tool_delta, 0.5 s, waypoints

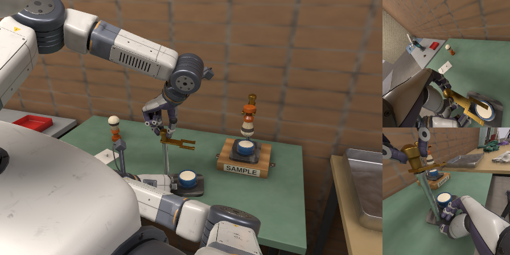R -95 553 675, 4 69 72, 100 -1 -4, 14, tips 15 32 125, 24 61 125, 6 62 125, -10 40 66, -21 39 59. L -80 385 703, 0 100 0, 76 0 -65, 19, tips 16 -30 124, 24 -64 125, 6 -64 125, -10 -40 61, -21 -40 55. Base. Camera 584, 0 47 88, 100 1 0

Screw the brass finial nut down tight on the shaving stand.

R489501512501497501503t500500499i500500500m498507505r500500500l500500501 L503498502499500616486t500484495i499508498m500506498r500499496l500500497 B500500500
